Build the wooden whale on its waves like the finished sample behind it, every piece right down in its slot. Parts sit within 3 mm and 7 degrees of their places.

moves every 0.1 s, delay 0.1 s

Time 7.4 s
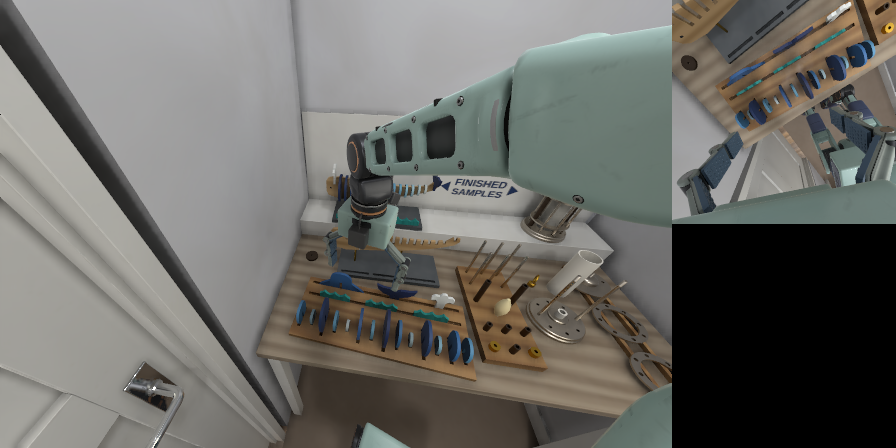C540 R515607333501600498589498454138e539505256

hold
B501500505
B504501519
B507503537
B510505552
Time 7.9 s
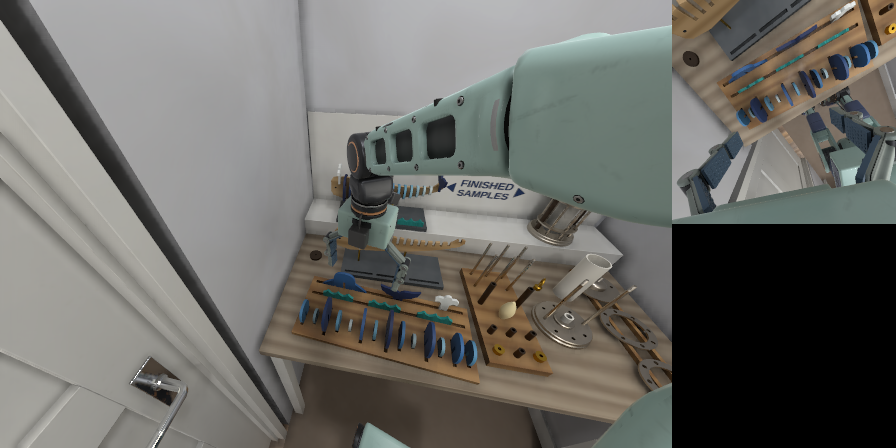C540 R515607333501600498589498454138e539505255

B512506562
B513505565
B512505561
B510504552
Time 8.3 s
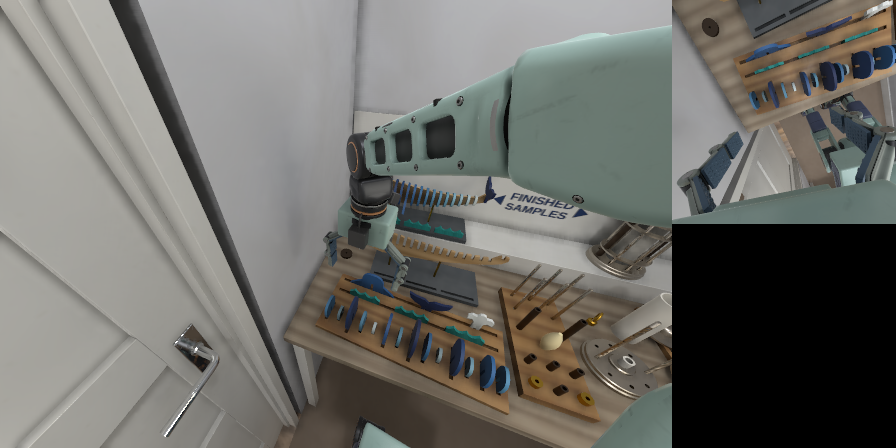C540 R515607333501600498589498454138e539505255

B507503538
B504502520
hold
hold
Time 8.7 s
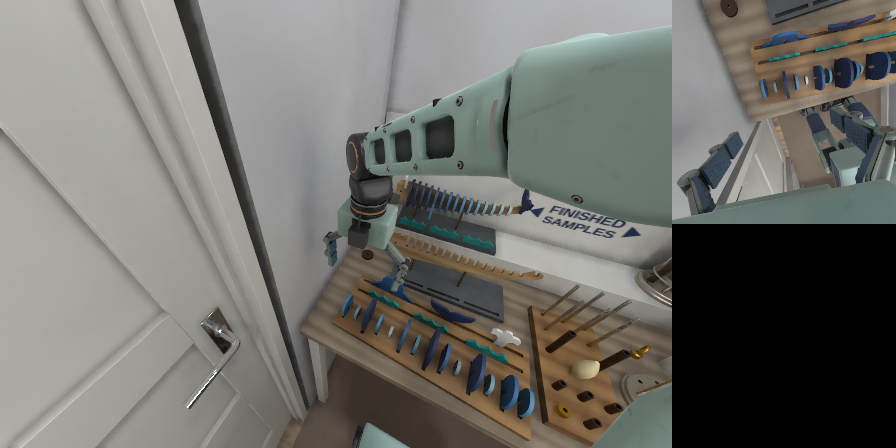C540 R515607333502600498589498454138e539505256

hold
hold
hold
R502502501500497500496
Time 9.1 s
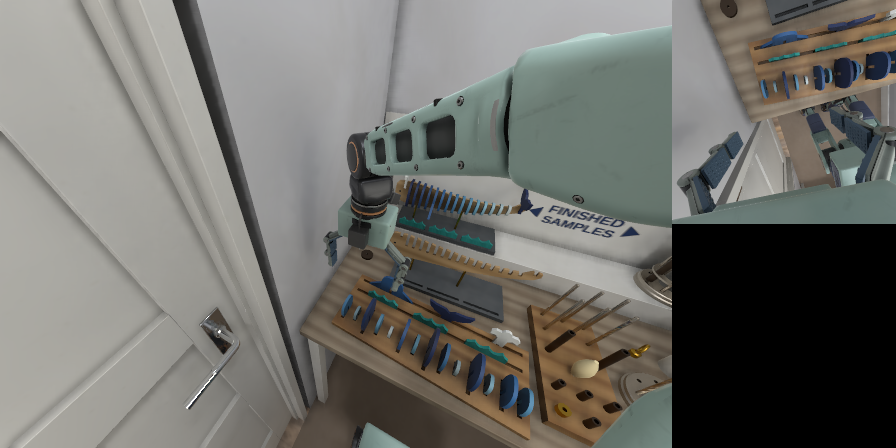C540 R515607333501600498589498454138e539505256

R505504503500494500486
R508507505500489500500
R511509507500484500486
R513510508500482500500
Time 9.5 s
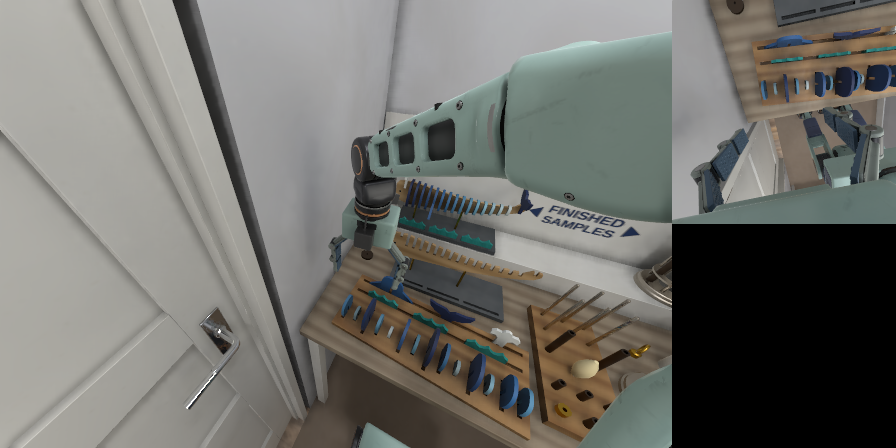C540 R517609335501600498594498466123e539505257

R514511508500481501483
R513511508500481501500
R513511508501481500483
R513511508501481500500
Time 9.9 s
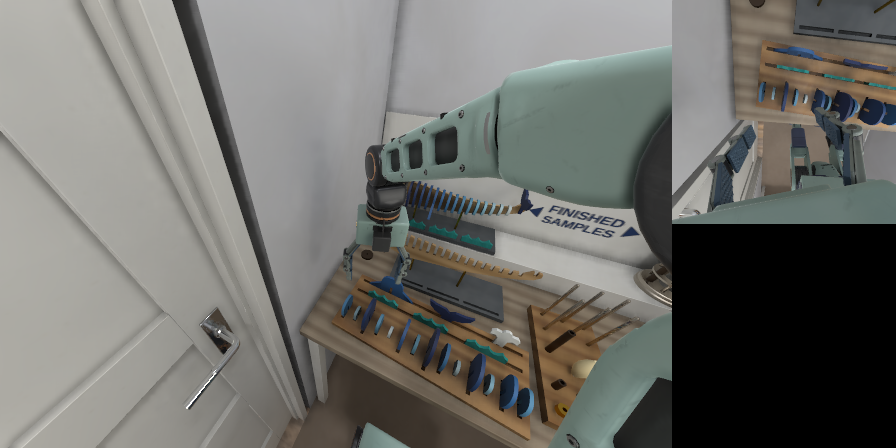C540 R523614338501600498600499494100e539506261

R513512508500481500483
R513512508500481500500
R513512508501481500484
R513513508501481500500
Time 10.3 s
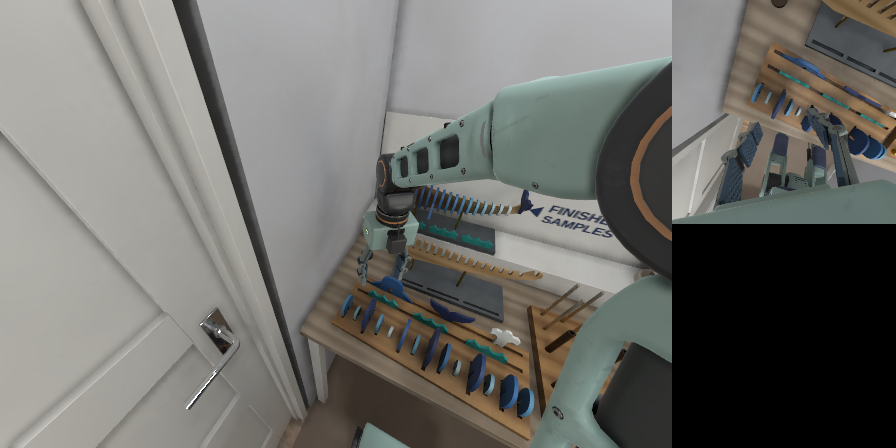C540 R529619342501600499597499523078e541507265

R513513508500481500484
R513513508500481500500
R513513508501482500483
R513514508501482500500
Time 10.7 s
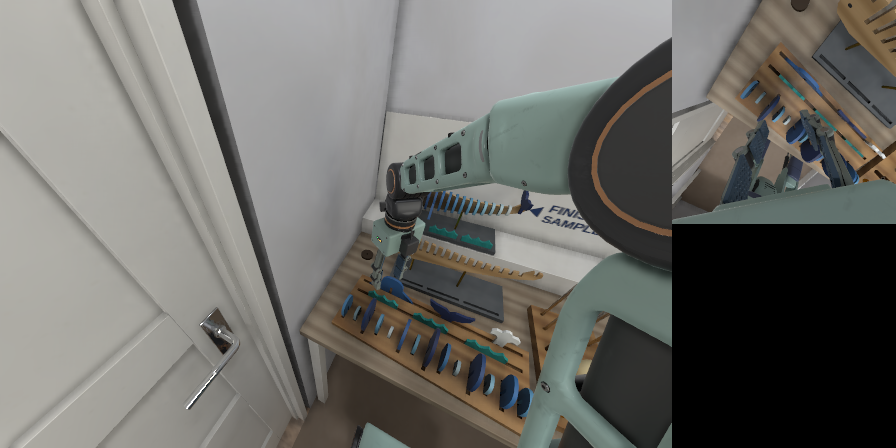C540 R535625345501600500587499549056e542509270

R513515508500481500483
R513515508500481500500
R514517509500481501485
R513519508500482501500
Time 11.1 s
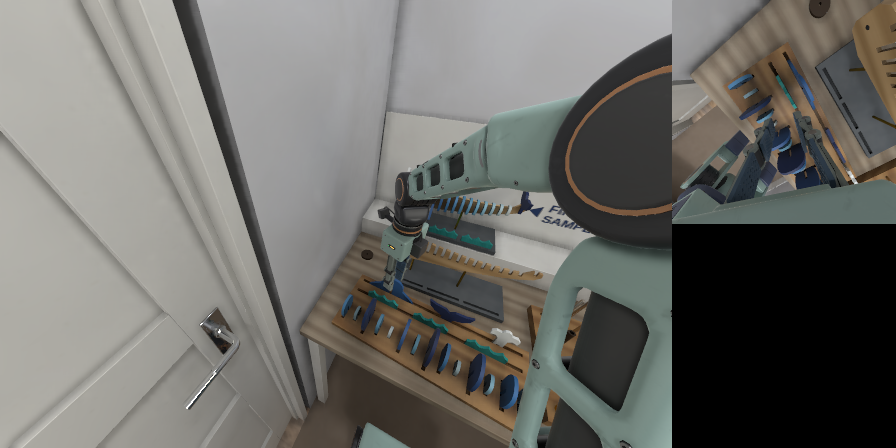C540 R540631349501600500570500572034e545511275

R512521507501483500492
R508520505501487500500
R505516503500493500500
R502509502500497500500
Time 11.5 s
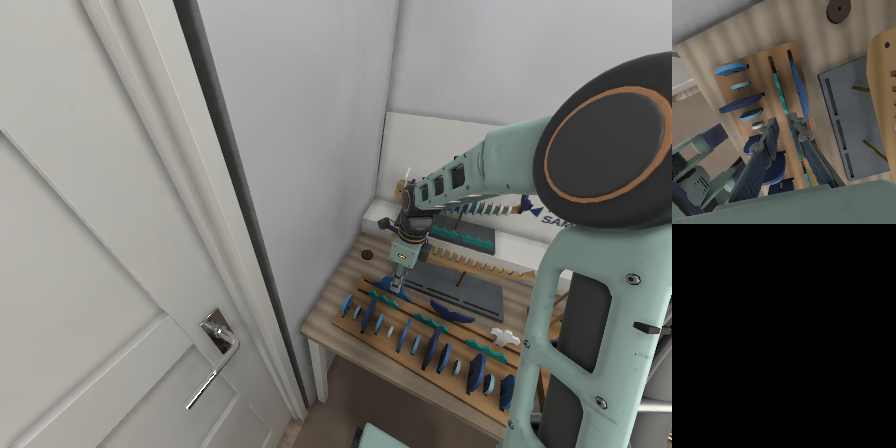C540 R545640351500600500553500585022e548514282

hold
hold
hold
R500505500
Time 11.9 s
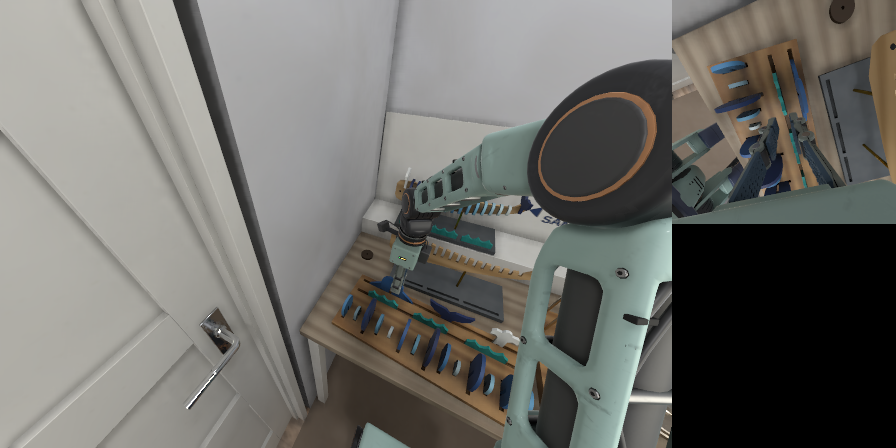C540 R545642352500600500551500586022e549515284

R500511500
R500522499
R500531500
R500536500
